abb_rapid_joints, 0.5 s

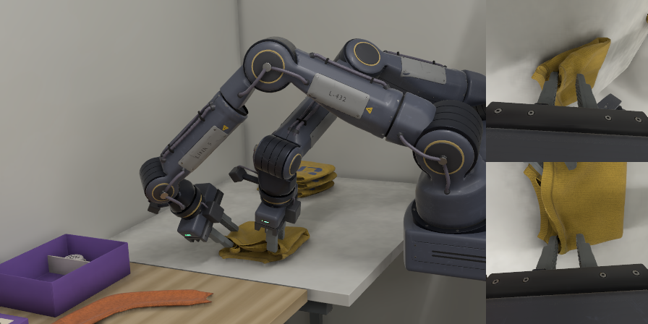R joints -45 87 27 56 -64 87 81, 410 206 823, 26 -40 -88, 1 -91 42, 27. L joints 7 61 -24 68 37 82 -41, 515 214 823, -25 -68 -68, 1 -71 71, 26. Torso joints 499. Base. Camera -308 1589 1362, 48 -85 -23, -87 -48 -5
T_ROB_R: MoveAbsJ [-44.9,86.5,27.4,55.8,-64.1,87.0,80.7], vmax, fine, tool0;
T_ROB_R: g_MoveTo 27.1;
T_ROB_L: MoveAbsJ [6.7,61.1,-24.0,67.9,37.0,82.4,-40.9], vmax, fine, tool0;
T_ROB_L: g_MoveTo 26.4;
Set_torso [498.9];
Set_base [0.0,0.0,0.0];

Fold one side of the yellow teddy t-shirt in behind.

T_ROB_R: MoveAbsJ [-42.9,82.8,29.1,60.8,-64.0,80.3,83.9], vmax, fine, tool0;
T_ROB_L: MoveAbsJ [7.9,60.2,-24.3,66.6,36.2,84.6,-40.9], vmax, fine, tool0;
